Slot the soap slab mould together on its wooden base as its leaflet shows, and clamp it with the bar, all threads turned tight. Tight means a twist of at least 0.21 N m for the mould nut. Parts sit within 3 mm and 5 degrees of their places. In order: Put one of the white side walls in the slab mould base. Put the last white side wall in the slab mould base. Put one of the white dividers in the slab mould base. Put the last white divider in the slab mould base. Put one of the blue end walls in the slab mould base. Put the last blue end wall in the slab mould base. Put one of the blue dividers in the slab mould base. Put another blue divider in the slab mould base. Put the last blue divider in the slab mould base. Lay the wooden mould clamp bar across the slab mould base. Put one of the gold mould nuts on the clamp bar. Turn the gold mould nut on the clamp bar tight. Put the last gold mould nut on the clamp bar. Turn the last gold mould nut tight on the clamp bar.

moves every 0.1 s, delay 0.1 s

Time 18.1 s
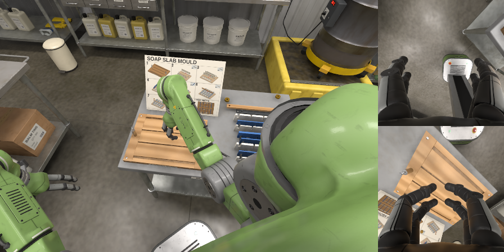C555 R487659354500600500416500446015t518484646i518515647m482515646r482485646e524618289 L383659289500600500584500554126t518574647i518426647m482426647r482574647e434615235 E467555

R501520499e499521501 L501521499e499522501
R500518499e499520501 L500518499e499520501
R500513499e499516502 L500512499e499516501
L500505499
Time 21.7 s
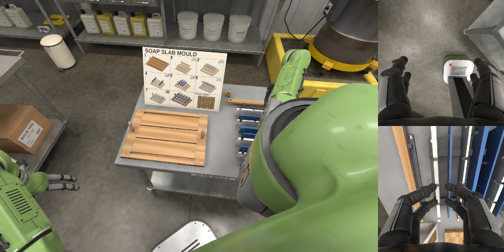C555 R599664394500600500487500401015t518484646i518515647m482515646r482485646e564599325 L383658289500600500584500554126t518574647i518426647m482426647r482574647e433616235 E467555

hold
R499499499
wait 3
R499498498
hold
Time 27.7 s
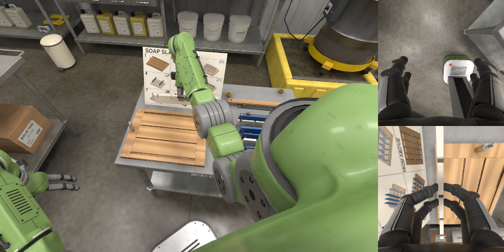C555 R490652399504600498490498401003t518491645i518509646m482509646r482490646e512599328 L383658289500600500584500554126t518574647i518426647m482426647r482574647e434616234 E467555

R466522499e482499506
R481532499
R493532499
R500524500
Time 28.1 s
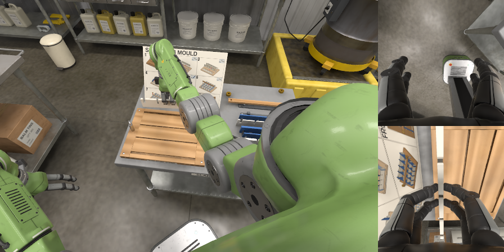C555 R478660399504600498490498401003t518491645i518509646m482509645r482490646e508599330 L383658289500600500584500554126t518574647i518426647m482426647r482574647e434616234 E467555

R502517499
R502510499
R501506499
R501503499
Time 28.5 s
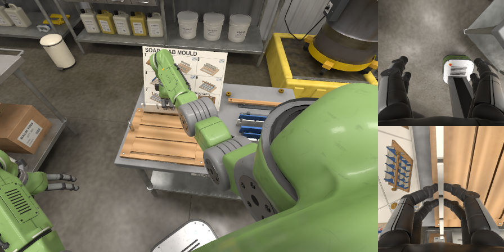C555 R477669399503600498490498401003t518491645i518509646m482509645r482490646e507602329 L383658289500600500584500554126t518574647i518426647m482426647r482574647e434616234 E467555

R501501499
hold
hold
hold
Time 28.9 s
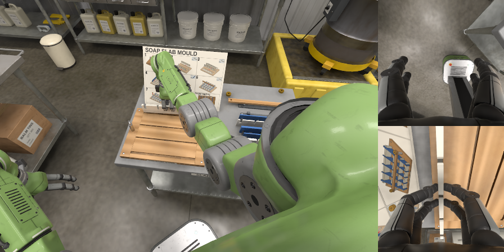C555 R477670399503600498490499401003t518491645i518509646m482509645r482490646e507603329 L383658289500600500584500554126t518574647i518426647m482426647r482574647e434616234 E467555

hold
hold
R501498498
R502498498
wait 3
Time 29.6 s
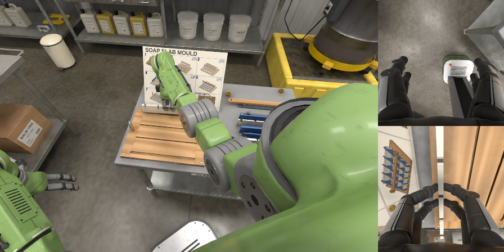C555 R477670399503600498490499401003t518491645i518509646m482509645r482490646e508603329 L383658289500600500584500554126t518574647i518426647m482426647r482574647e434616234 E467555

R500501499499501500500
R500504500
R501504500499501500500
R501503499
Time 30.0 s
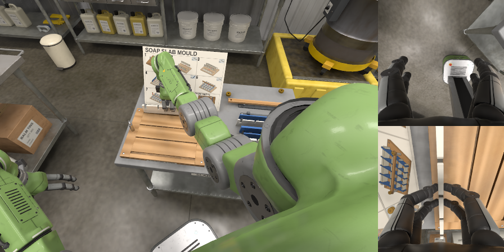C555 R477672399503600497489497401003t518491645i518509646m482509645r482490646e507602330 L383658289500600500584500554126t518574647i518426647m482426647r482574647e434616234 E467555

R500501498
R500500496
R500499496
R500499497
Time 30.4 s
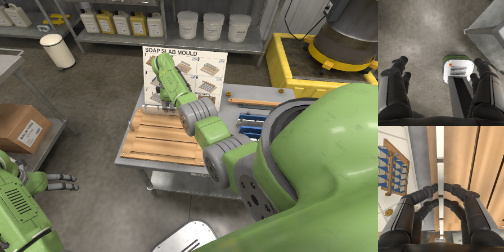C555 R477673398503600497488497401003t518491645i518510646m482509645r482490646e507603330 L383658289500600500584500554126t518574647i518426647m482426647r482574647e434616234 E467555

R499500499
R498501500500500501500
R499502500500500502500
R501502499500500502500
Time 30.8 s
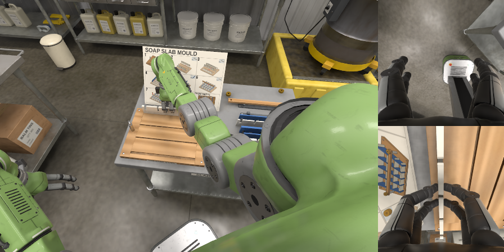C555 R476674399502600497488497401003t518491645i518509646m482509645r482490646e507603330 L383658289500600500584500554126t518574647i518426647m482426647r482574647e434616234 E467555

R502503498501499502500
R502503498
R502501499500500501500
R501500499
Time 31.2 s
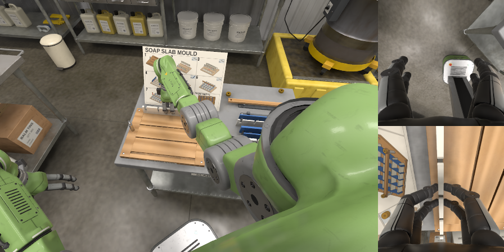C555 R477675399500600497489497401003t518491645i518509646m482509645r482490646e508605330 L383658289500600500584500554126t518574647i518426647m482426647r482574647e434616234 E467555

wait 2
Rt500515492i500475486m500475486r500525486
Rt500501500i500499500m500499500r500501500
Rt500499500i500501500m500501500r500499500
Rt500499500i500501500m500501500r500499500
Rt500499499i500501499m500501499r500499499
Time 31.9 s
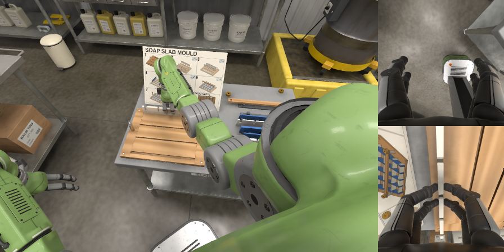C555 R477675399500600497489497401007t518488646i518512647m482512646r482488646e508605330 L383658289500600500584500554126t518574647i518426647m482426647r482574647e434616235 E467555

hold
Rt500499500
Rt500499500
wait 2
R500490499t500501500
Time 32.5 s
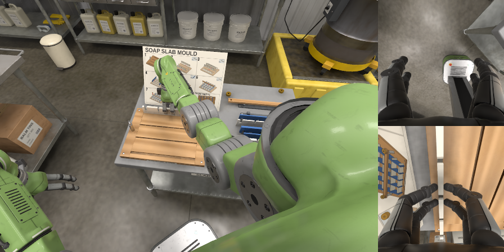C555 R477675399500600497489497401009t518487645i518513646m482512645r482487645e508605330 L383658289500600500584500554126t518574647i518426647m482426647r482574647e434616235 E467555

R501481498t500502500r500500501
R505470497
R512464494t500500501i500502501m500502501r500499501
R528471488t500498501r500498500
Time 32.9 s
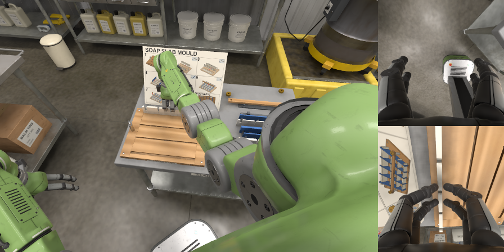C555 R478668398500600497489497401008t518488645i518513646m482512645r482487646e509603329 L383658289500600500584500554126t518574647i518426647m482426647r482574647e434616234 E467555

R544484482t500497501i500503501m500503501r500498500
R552494479500500499500
R553498479
R552500479t500499500
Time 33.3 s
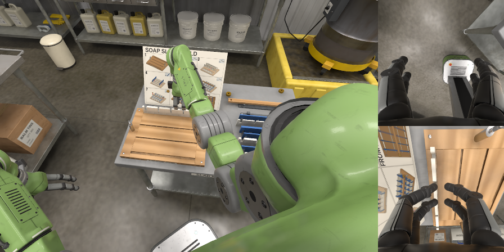C555 R494660392499600499489499401013t518486646i518515647m482515646r482485646e518607320 L383658289500600500584500554126t518574647i518426647m482426647r482574647e434616235 E467555

R552500479
R553500479e522502476 Le499501501
R552500479500501499500
R553500479
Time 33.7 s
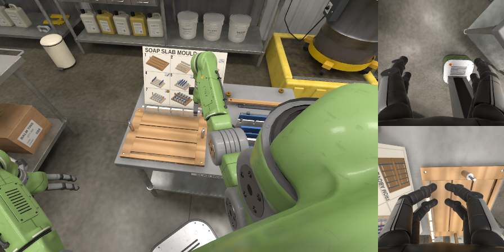C555 R516660383499600499489499401014t518485646i518515647m482515646r482485646e528611308 L383658289500600500584500554126t518574647i518426647m482426647r482574647e434616235 E467555

R553500478
R553500478
R552500479
R552500479500500500500
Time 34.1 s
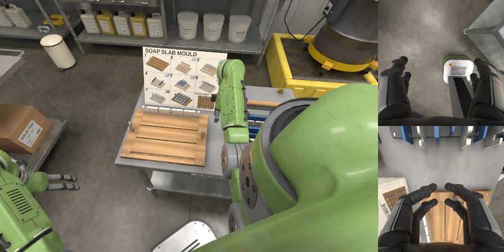C555 R538661374500600499488499401014t518485646i518515647m482515646r482485646e536612299 L383658289500600500584500554126t518574647i518426647m482426647r482574647e433617235 E467555

R553500479
R552500479500500499500
R553500478
R552500478
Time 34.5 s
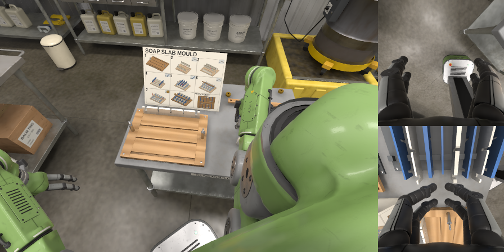C555 R561661365499600500488500401014t518485646i518515647m482515646r482485646e541612292 L383658289500600500584500554126t518574647i518426647m482426647r482574647e433617235 E467555

R551500479
R549503479
R545506481500500499500
R534510486
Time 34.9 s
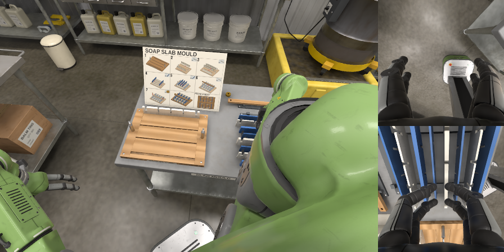C555 R583661356499600500488500401014t518485646i518515647m482515646r482485646e546611290 L383658289500600500584500554126t518574647i518426647m482426647r482574647e433617235 E467555

R523512490
R513512494
R506509497
R502507498
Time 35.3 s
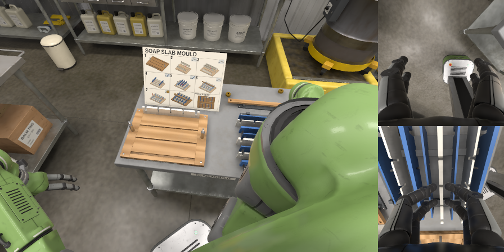C555 R594667352499600500488500401014t518485646i518515647m482515646r482485646e549613290 L383658289500600500584500554126t518574647i518426647m482426647r482574647e433617235 E467555

R501504498
hold
hold
hold
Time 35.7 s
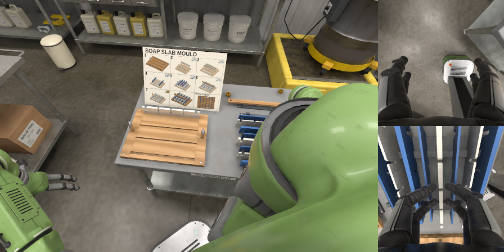C555 R595669352500600500488500401014t518485646i518515647m482515646r482485646e549614290 L383658289500600500584500554126t518574647i518426647m482426647r482574647e433617235 E467555

R499504499
R499510499
R500513499
R500514499
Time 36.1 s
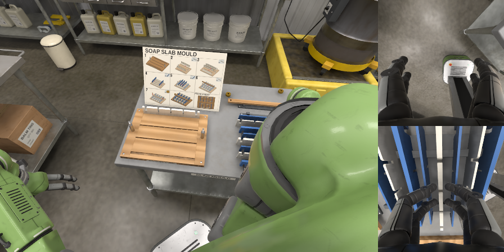C555 R594672352500600500488500401014t518485646i518515647m482515646r482485646e549615290 L383658289500600500584500554126t518574647i518426647m482426647r482574647e433617235 E467555

R500512499
R500510499
R500505499
hold
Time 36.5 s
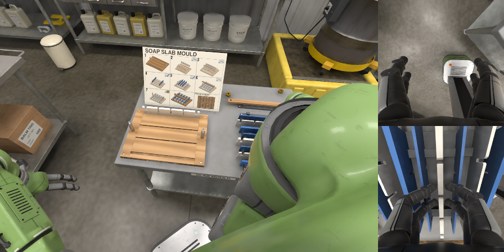C555 R594677352500600500488500401014t518485646i518515647m482515646r482485646e549617289 L383658289500600500584500554126t518574647i518426647m482426647r482574647e433617235 E467555

hold
Rt500502501i500497500m500498500r500502500
Rt500504501i500495500m500495500r500504500
Ri500495500r500504500
Rt500506500i500494500m500495500r500505500
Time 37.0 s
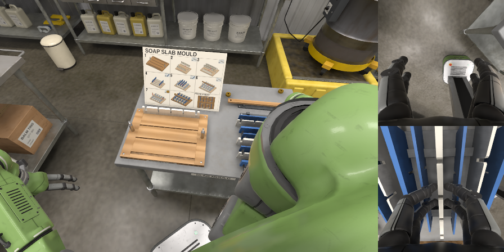C555 R594677352500600500488500401009t518487647i518513647m482513647r482487646e549618289 L383658289500600500584500554126t518574647i518426647m482426647r482574647e433617235 E467555

Rt500501499i500499499m500499500r500502500
Rt500514493i500481490m500482491r500518491
Rt500525485i500464477m500465478r500534479
Rt500534477i500455465m500455465r500544466
Rm500457466
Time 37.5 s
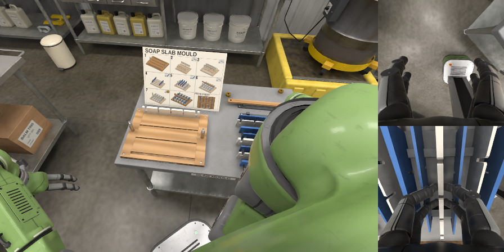C555 R594677352500600500488500401004t518490646i518510646m482510646r482490646e549618289 L383658289500600500584500554126t518574647i518426647m482426647r482574647e433617235 E467555

Rt500532479m500457467
Rr500542468
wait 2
R500490499
R500480499
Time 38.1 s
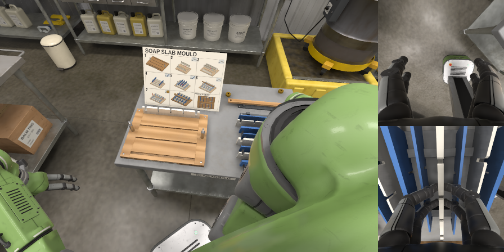C555 R594677352500600500488500401003t519491646i518510646m482509646r482490645e549618289 L383658289500600500584500554126t518574647i518426647m482426647r482574647e433617235 E467555

R500467499e500496501 Le500495500
R498457499
R491454502
R480457505e496484504 Le500501500
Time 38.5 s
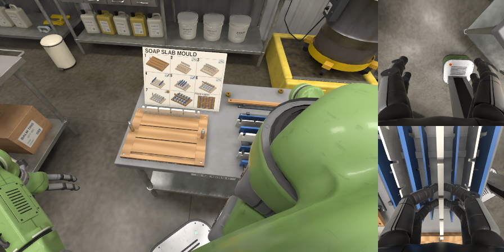C555 R594662352500600500488500401003t519491646i518510646m482509646r482490645e549612290 L383658289500600500584500554126t518574647i518426647m482426647r482574647e433616235 E467555

R465471509e490494502
R453487514499500500500e486499500
R447496515e485501500
R445498514e485502501
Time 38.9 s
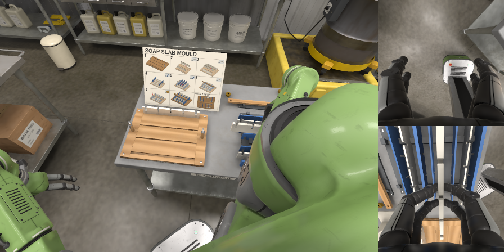C555 R580652356501600500488500401003t519491646i518510646m482509646r482490645e545611290 L383658289500600500584500554126t518574647i518426647m482426647r482574647e433616235 E467555

R445499511500500500500e486503501
R445499509e487502500
R445499505
R445499503
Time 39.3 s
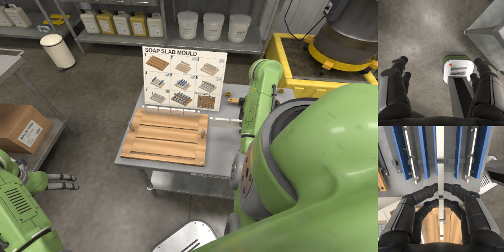C555 R554651362502600500488500401003t519491646i518510646m482509646r482490645e538612290 L383658289500600500584500554126t518574647i518426647m482426647r482574647e433615235 E467555

R444499500
R444499497499499500500
R445499494
R446499491
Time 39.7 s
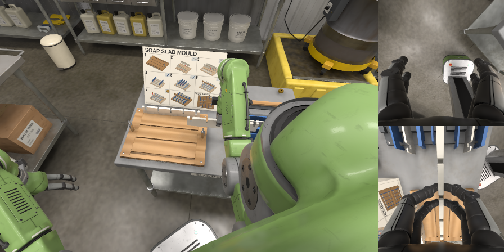C555 R529651362503600499489499401003t519491646i518510646m482509646r482490645e532612289 L383658289500600500584500554126t518574647i518426647m482426647r482574647e434615235 E467555

R446499488
R446500485
R447500482
R448499480
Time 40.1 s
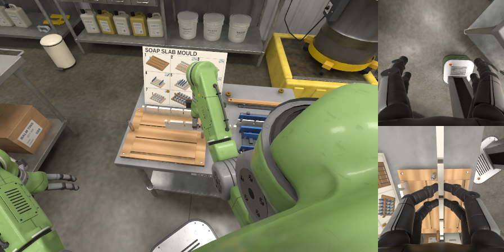C555 R509651358503600499489499401003t519491646i518510646m482509646r482490645e529613289 L383658289500600500584500554126t518574647i518426647m482426647r482574647e434615235 E467555

R449499477499500500500e488496497 Le499501501
R451499474e488496497
R452502473e487500497
R455508475e487503498
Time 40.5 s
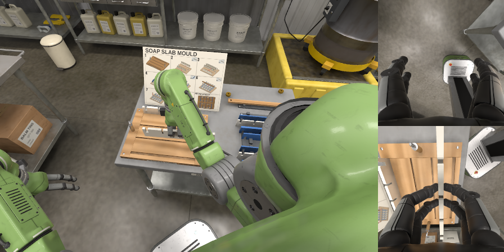C555 R484652347504600498489499401003t519491646i518510646m482509646r482490645e522613287 L383658289500600500584500554126t518574647i518426647m482426647r482574647e434616235 E467555

R466521481e491508498 Le500497500
R478532487e495513497
R490533494
R498528498
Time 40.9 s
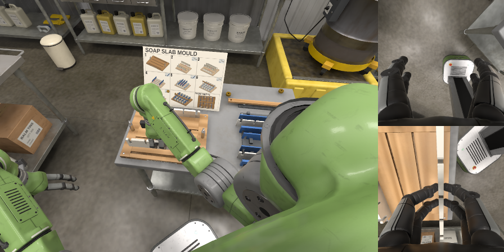C555 R471659340504600498489499401003t519491646i518510646m482509646r482490645e519615286 L383657289500600500584500554126t518574647i518426647m482426647r482574647e434615235 E467555

R501519499
R502512500
R501508500
R501505499
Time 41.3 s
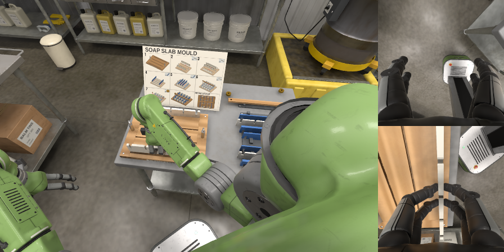C555 R470669340503600498489498401003t519491646i518510646m482509646r482490645e520621285 L383657289500600500584500554126t518574647i518426647m482426647r482574647e434615235 E467555

hold
hold
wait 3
R501500500
hold
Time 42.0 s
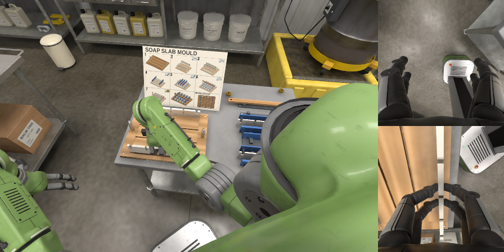C555 R470670340503600498489498401003t519491646i518510646m482509646r482490645e520621285 L383657289500600500584500554126t518574647i518426647m482426647r482574647e434615235 E467555

hold
hold
R501501499
R500503499t500531480i500456467m500457466r500542467
R500504499
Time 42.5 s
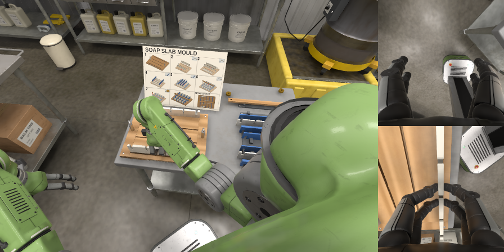C555 R470671340503600498489498401003t519491646i518510646m482509646r482490645e520622285 L383657289500600500584500554126t518574647i518426647m482426647r482574647e434615235 E467555

R500504500
R501502499
R501500498
R500499497
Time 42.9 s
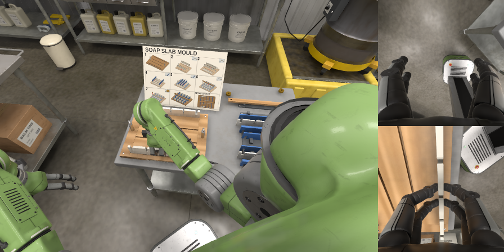C555 R470673340503600498489498401003t519491646i518510646m482509645r482490645e520623285 L383657289500600500584500554126t518574647i518426647m482426647r482574647e434615235 E467555

R500500497
R499501499
R498502501500500501500
R499502501501499502500
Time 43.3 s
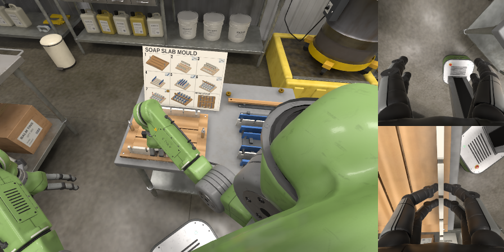C555 R470673339503600498488499401003t519491646i518510646m482509645r482490645e520623285 L383657289500600500584500554126t518574647i518426647m482426647r482574647e434615235 E467555

R501502500501500502500
R502503499500500502500
R502503499
hold
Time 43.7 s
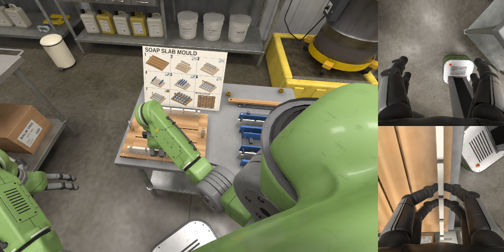C555 R469675340500600499489499401003t519491646i518510646m482509645r482490645e521624285 L383657289500600500584500554126t518574647i518426647m482426647r482574647e434615235 E467555

hold
R501501500t500524486i500465477m500465477r500534477
Rt500509496i500487494m500487494r500513494
R501501499t500499500i500500501m500500501r500500501
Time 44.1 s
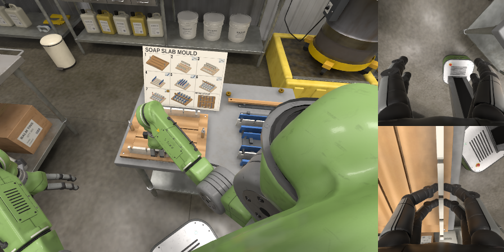C555 R470675340500600499489499401003t519490646i518510646m482510646r482490646e521624285 L383657289500600500584500554126t518574647i518426647m482426647r482574647e434615235 E467555

Rt500499500i500501500m500501500r500499500
Rt500498500i500501500m500501500r500499500
Rt500498499i500501499m500501499r500499499
Ri500501499m500501499r500499499
Rt500499500
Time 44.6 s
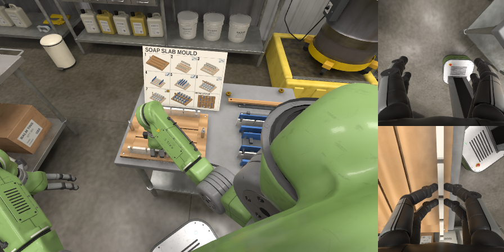C555 R470675340500600499489499401009t519488646i518512646m482512646r482488646e521624284 L383657289500600500584500554126t518574647i518426647m482426647r482574647e434615235 E467555

Ri500501500m500501500r500499500
hold
hold
R501491500i500501500m500501500
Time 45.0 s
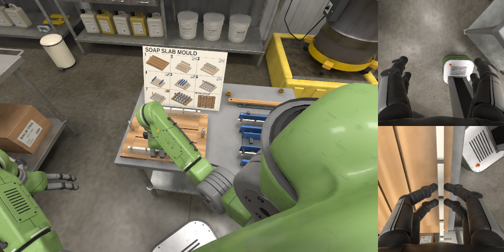C555 R470675340500600499489499401011t519486646i518513646m482513646r482487645e521625284 L383657289500600500584500554126t518574647i518426647m482426647r482574647e434615235 E467555

R501481500t500499501i500502501m500502501r500499501
R503470501r500498501
R509464503t500499501
R524471512t500499500
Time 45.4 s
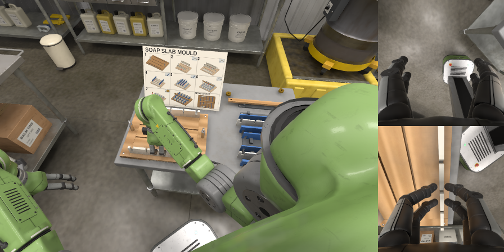C555 R471666340500600499489499401013t519486647i518515647m482515646r482486646e521621285 L383657289500600500584500554126t518574647i518426647m482426647r482574647e434615235 E467555

R539484520500500500500m500501500
R547493524
R549498525
R549500524
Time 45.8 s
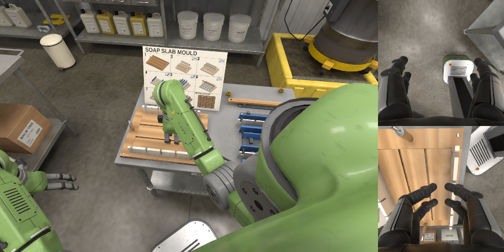C555 R487659349499600499489499401014t519485647i518515647m482515646r482485646e525617285 L383657289500600500584500554126t518574647i518426647m482426647r482574647e434615235 E467555

R550500522
R551499519
R552499517501501499500
R553500515
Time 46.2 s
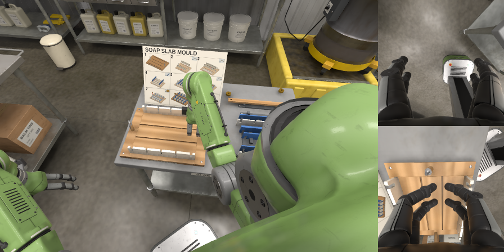C555 R512660359499600499488499401014t519485647i518515647m482516646r482485646e530615287 L383657289500600500584500554126t518574647i518426647m482426647r482574647e434615235 E467555

R553500514
R552499513
R553499512
R553499511
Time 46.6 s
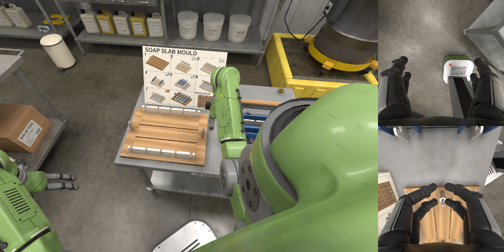C555 R535660365499600499488499401014t519485647i518515647m482516646r482485646e535614291 L383657289500600500584500554126t518574647i518426647m482426647r482574647e434615235 E467555

R553499509501500499500
R553499509
R553499510e515493515
R553499510e517492517
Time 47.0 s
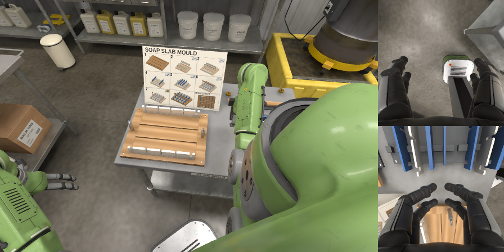C555 R558660370499600500488499401014t519485647i518515647m482516646r482485646e541612296 L383657289500600500584500554126t518574647i518426647m482426647r482574647e434615235 E467555

R554500510e519493519
R553500511
R552499512
R550501512
